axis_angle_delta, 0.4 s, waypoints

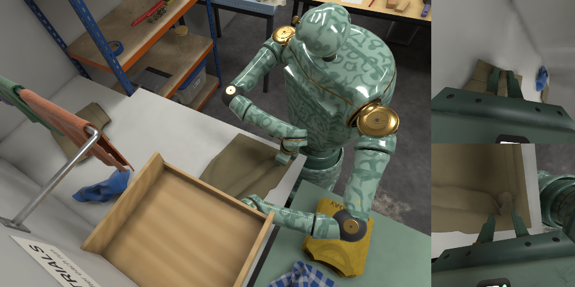R 311 85 36, 9 -15 -98, -85 -52 1, 36. L 705 199 46, 79 -19 -59, 38 -60 71, 18. Base. Camera 667 456 999, -14 -52 -85, -89 44 -12

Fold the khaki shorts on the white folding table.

right position: -1.4 1.7 0.6; rotation: 0.87 0.49 0.00 4.4; gripper: 4.4
left position: -1.2 1.0 1.2; rotation: 0.88 0.20 0.44 0.8; gripper: 3.8
base: 0.0 0.0 0.0
